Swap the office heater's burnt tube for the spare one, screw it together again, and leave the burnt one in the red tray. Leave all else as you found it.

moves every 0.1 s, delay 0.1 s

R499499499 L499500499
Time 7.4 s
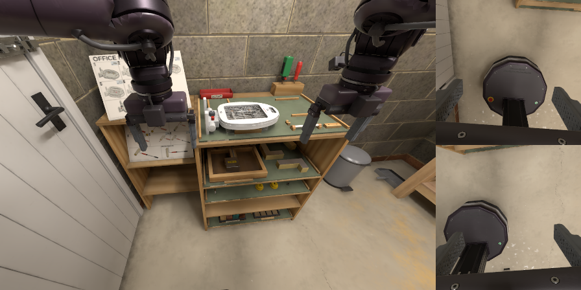C539 R566557326499600500600500508110e592491254 L468560323500600500600500509110e420490262 E495539

R499498499 L499499499
R499496499e499496502 L499496499e501497501
R500492498e500493502 L499492498e501493501
R500489498e500489502 L500489498e501490502
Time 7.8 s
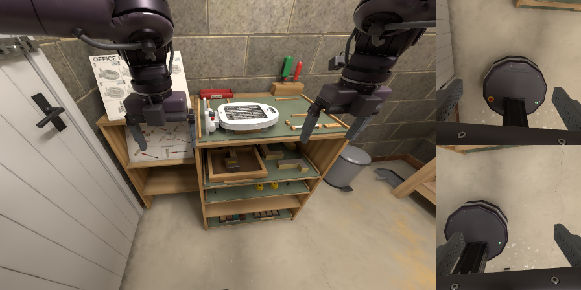C539 R566557326499600500600501508110e592492254 L468560323500600500600500509110e420491262 E495539

R499486499e499486502 L500486499e501487502
R499483499e499482503 L499483499e501483502
R499479499e499480503 L499480499e501480501
R499476498e498478502 L499477499e502479501
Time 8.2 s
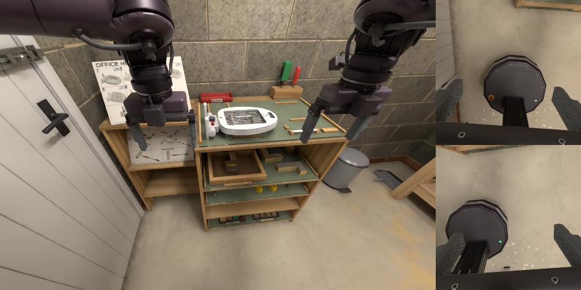C539 R566557326499600500600501508110e592493254 L468560323500600500600500509110e420492262 E495539

R499474498e496477501 L499474498e503479500
R499475499e496478502 L499475498e503479500
R499477499e497479502 L499477499e502480501
R499479499e499480502 L499479499e502480502
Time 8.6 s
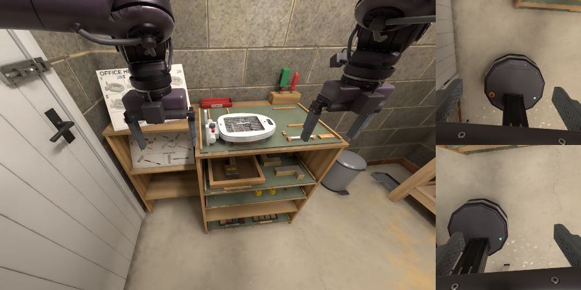C539 R566555326499600500600501508110e591492254 L468558323500600500600500509110e421491262 E495539

R499480499e499480502 L499480499e501480502
R500480499e499480502 L499480499e501480502
R500479499e499480502 L499480499e501480502
R499479499e499480503 L499480498e501480502
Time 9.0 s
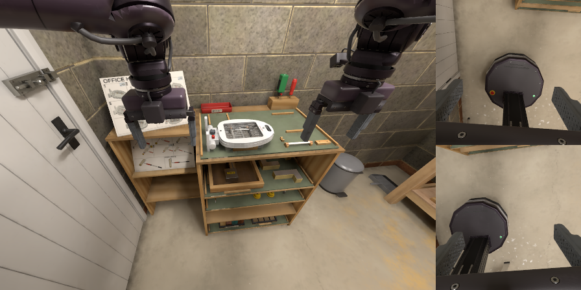C539 R566555326499600500600501508110e591492254 L468558323500600500600500509110e421491261 E495539

R499479498e499480503 L499480498e501480501
R499480498e499480502 L499480499e501480502
R499479499e498479502 L500479499e502480502
R499479499e499479503 L500479499e501480502
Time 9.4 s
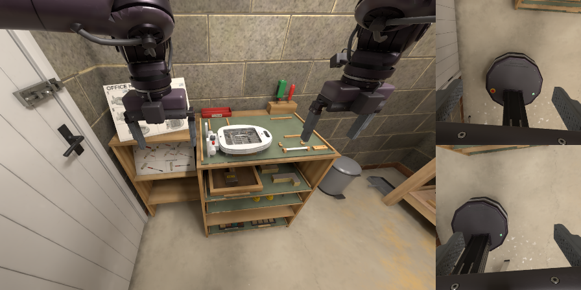C539 R566555325499600500600501508110e591492254 L468559323500600500600500509110e421491261 E495539

R499478499e499479503 L499478499e501479501
R499478498e499479502 L499479498e501480502
R499478498e498479502 L499478498e501480501
R499479498e498479502 L499479498e501480501
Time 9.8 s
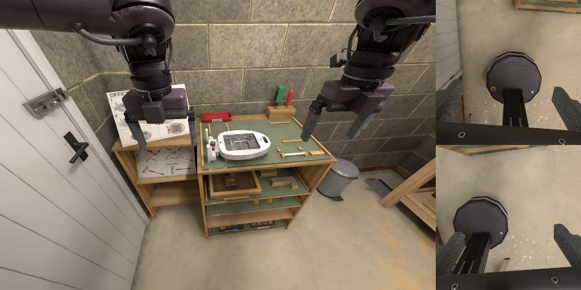C539 R566555325499600500600501508110e591492254 L468558322500600500600500509110e421491261 E495539

R499480499e499480503 L499480499e501480502
R499478499e499479503 L499479499e501480502
R499479499e499479503 L499479499e501480502
R499479499e499479502 L499479498e501480502
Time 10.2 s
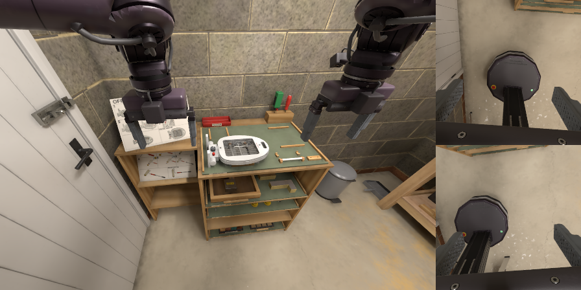C539 R566555325499600500600501508110e591492254 L468558323500600500600500509110e421491261 E495539

R500478498e498479502 L499478498e502480501
R499479498e499480502 L499480499e501480501
R499479498e499480503 L499480499e501480502
R499479499e499479503 L499479498e501480502
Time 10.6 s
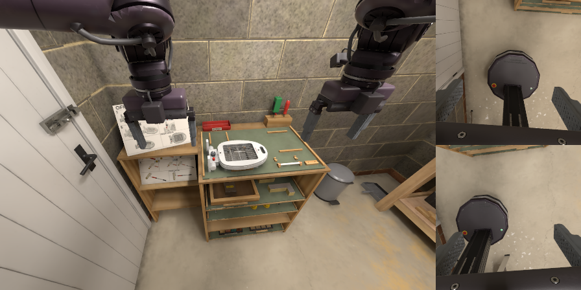C539 R566555325499600500600501508110e591492253 L468559323500600500600500509110e421491261 E495539

R499478499e498479503 L499478498e502480501
R499479498e498480503 L499479499e502480501
R499480498e499480503 L499481499e501481502
R499480499e499480503 L499481498e501481502
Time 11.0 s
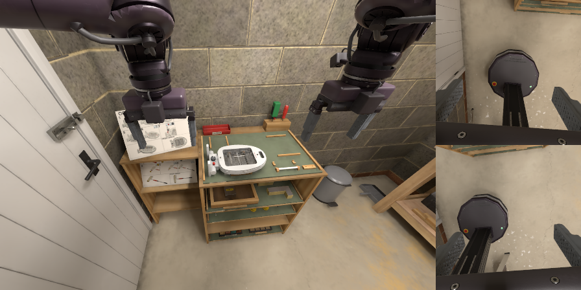C539 R566555325499600500600501508110e591492253 L468558323500600500600500509110e421491261 E495539

R499479499e498479502 L499479498e501481502
R499478498e498479502 L499478498e502480502
R499479498e499480503 L499479499e502480502
R499480498e499480503 L499480498e501480502
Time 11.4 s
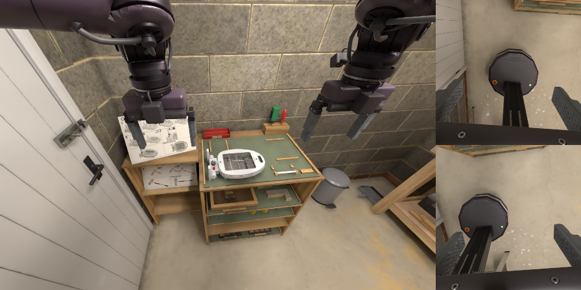C539 R566555325499600500600501508110e591492253 L468558322500600500600500509110e421491261 E495539

R499481498e500480503 L499482498e500481503
R499484499e502481504 L499485499e499482504
R499488499e502485504 L499488499e499485503
R499491498e500490503 L499491498e500491502
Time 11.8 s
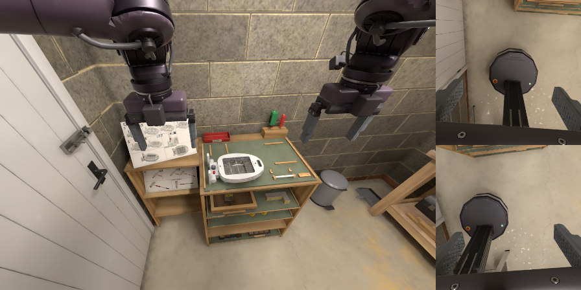C539 R566557326499600500600501508110e592492254 L468560323500600500600500509110e420491262 E495539

R499494498 L499495498
hold
hold
hold
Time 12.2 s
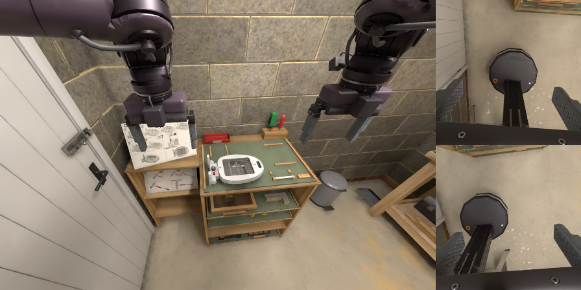C539 R566557325499600500600501508110e592491254 L468560322500600500600500509110e420491262 E495539

hold
R501498499
R505497499501501501500
R510497499502502502500
R515496498503503502500 L500499498
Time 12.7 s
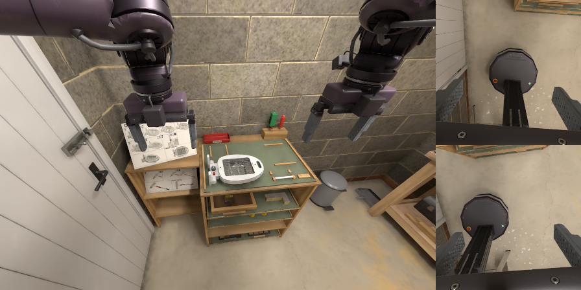C539 R568556326498600501600502507110e593492253 L468560322500600500600500509110e420490262 E495539

R519495498503504503500e508503491
R523496498503504504500e510504489
R527496497504505504500e513507487
R530498496505506505500e516510486
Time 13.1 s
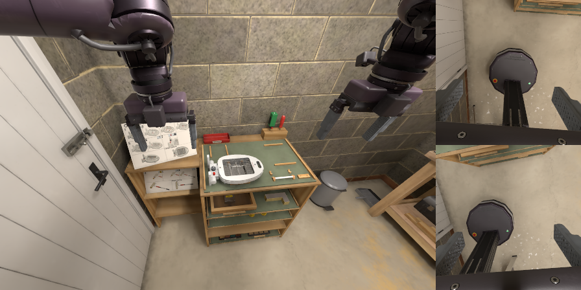C539 R577555326493600506600507502110e598494248 L468560322500600500600500509110e420491262 E495539

R532500496505506506500e517513485
R534503494505505507500e518516485
R535507493505505507500e520519484
R534511492505505508500e521522485
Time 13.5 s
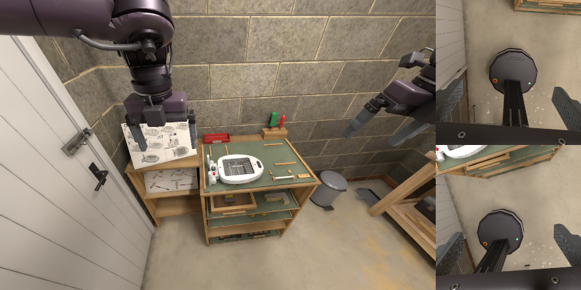C539 R592556324484598514598517494110e606500240 L468560322500600500600500509110e420490262 E495539

R532516492504504509500e521525486
R529522492504504509500e521528488
R524527494504503510500
R518532496503501510500
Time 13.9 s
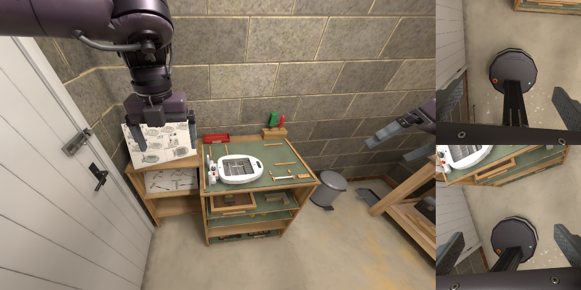C539 R606565321471593522594532489110e616512233 L468560323500600500600500509110e419491262 E495539

R511537498502499510500e518536499
R504540501503497510500e517540504
R496542504502495510500e515541508
R487543507502493509500e512538514
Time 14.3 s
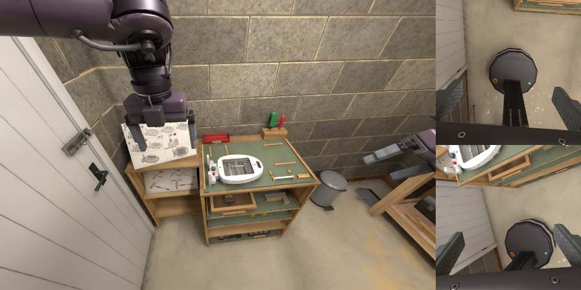C539 R611582322455586525588548494110e624528231 L468560323500600500600500509110e419491262 E495539

R479542510502491508500e510537518
R472540512502490507500e506536525
R466537513502488505500e503533529
R462534514502486503500e501529533
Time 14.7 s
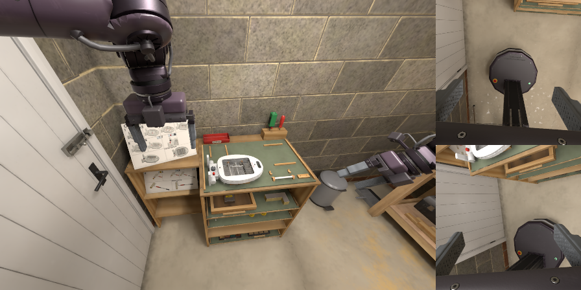C539 R601601327441579519581558507110e628545238 L468560323500600500600500509110e419491262 E495539

R460530515502485501500e497523536
R459526515502484500500e495518537
R459522514503483498500e493512539
R462518513504482495500e490504539
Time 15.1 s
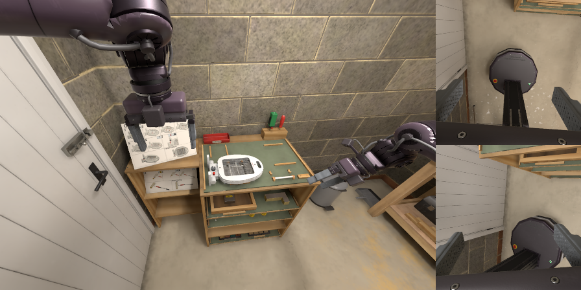C539 R584614334437577507575559528110e627555252 L468560322500600500600500509110e419491262 E495539

R466515512504482493500e487499539
R471511511504483492500e485495537
R477508510504484491500e484489534
R483506510505485489500e485486531
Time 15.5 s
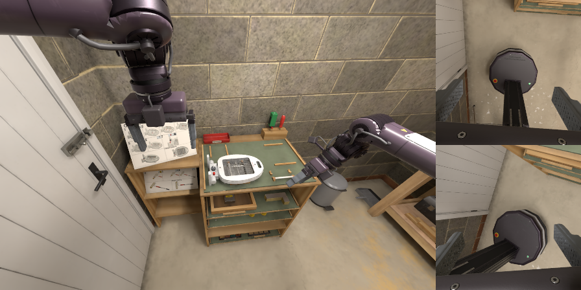C539 R570621340445584495570549552110e622555268 L468560322500600500600500509110e419491261 E495539

R489503510505485488500e483484529
R494501510505486488500e482481526
R499498511505488487500e483477521
R503495511505489487500e483476518
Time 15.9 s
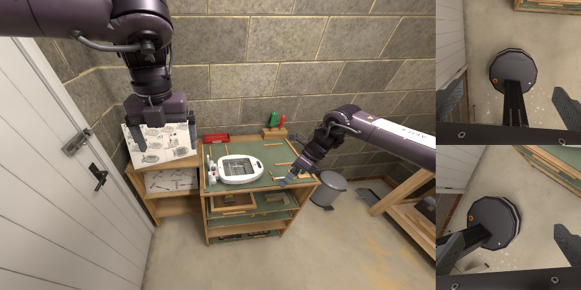C539 R566623345463592491564532570110e616548280 L468560322500600500600500509110e419491262 E495539

R507493511505490487500e484478515
R509491510505491488500e484479513
R511490509504493488500e485480510
R511490509504494489500e486483509
